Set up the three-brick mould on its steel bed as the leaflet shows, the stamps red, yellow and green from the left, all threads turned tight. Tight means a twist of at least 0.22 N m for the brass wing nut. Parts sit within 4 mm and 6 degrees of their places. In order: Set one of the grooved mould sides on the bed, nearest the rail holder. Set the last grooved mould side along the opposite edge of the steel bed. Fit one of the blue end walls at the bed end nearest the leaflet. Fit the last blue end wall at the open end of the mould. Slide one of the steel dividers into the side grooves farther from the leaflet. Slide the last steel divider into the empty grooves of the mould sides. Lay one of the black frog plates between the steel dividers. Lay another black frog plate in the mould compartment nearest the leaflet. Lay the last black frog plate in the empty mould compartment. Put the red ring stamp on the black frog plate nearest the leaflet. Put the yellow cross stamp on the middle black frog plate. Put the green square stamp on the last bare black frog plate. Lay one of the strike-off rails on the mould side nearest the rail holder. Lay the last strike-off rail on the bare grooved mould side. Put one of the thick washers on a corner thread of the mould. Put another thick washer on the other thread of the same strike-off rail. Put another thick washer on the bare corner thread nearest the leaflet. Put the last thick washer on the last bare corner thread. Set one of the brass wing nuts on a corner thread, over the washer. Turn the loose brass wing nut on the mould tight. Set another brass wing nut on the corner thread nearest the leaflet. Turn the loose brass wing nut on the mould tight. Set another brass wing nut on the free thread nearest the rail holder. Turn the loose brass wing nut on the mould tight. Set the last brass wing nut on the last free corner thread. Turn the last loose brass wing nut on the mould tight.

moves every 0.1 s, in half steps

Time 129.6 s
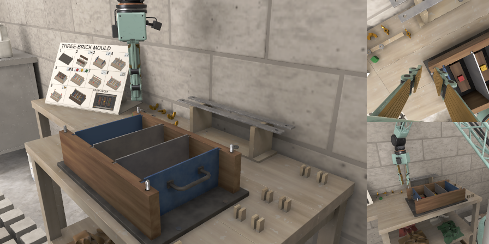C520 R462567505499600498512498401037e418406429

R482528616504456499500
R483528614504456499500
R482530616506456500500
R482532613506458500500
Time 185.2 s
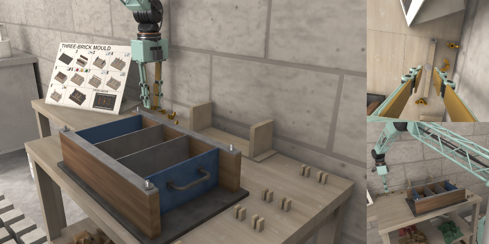C520 R470592559500600498577501564034e425454465

hold
hold
hold
R500512500
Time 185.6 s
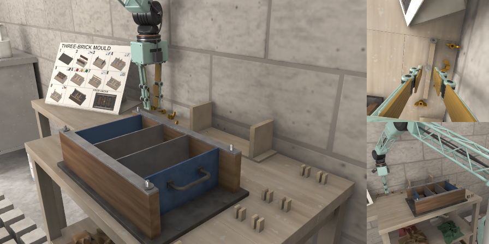C520 R469594559500600500577500564034e425454465

R499522501
R499534501
R499540501
R500536500
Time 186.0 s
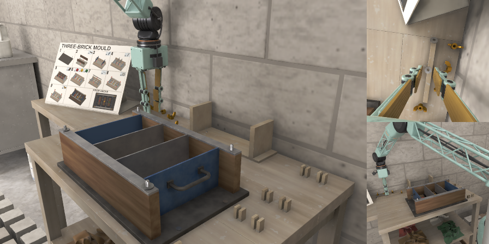C520 R469599559500600500577500564034e426457467

R500526500
R500510500
hold
hold
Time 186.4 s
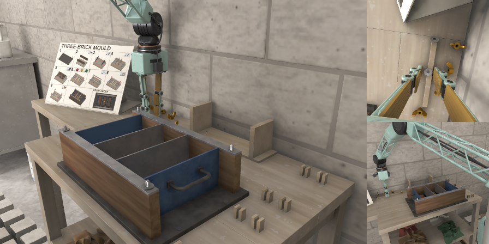C520 R469603559500600500577500564034e426459467

R500500500500500500481
hold
hold
hold
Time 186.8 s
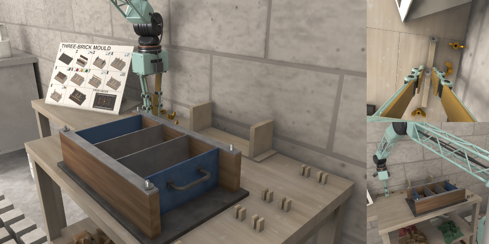C520 R470603560500600500577500564023e426459467

hold
hold
hold
R496498496499500501490
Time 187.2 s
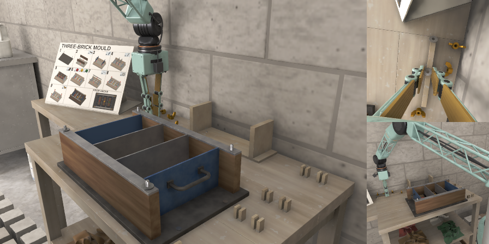C520 R470603560501600501577499564022e426459467

hold
hold
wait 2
R494486497
R494472497
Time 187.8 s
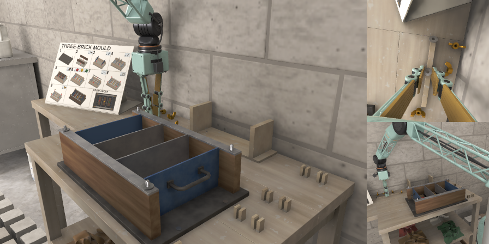C520 R470603560500600500577500564022e426458467

R496446496
R500426497
R500404492
R497400480
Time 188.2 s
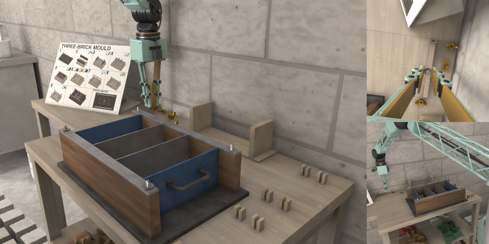C520 R469591559500600501577499564022e424450463

R495410455
R494424431
R494444411
R492458401
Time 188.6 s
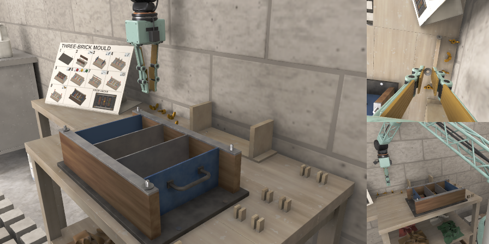C520 R468572547501600502577498564022e422432452

R491474394
R490480392496500501500
R491486391
R490490390
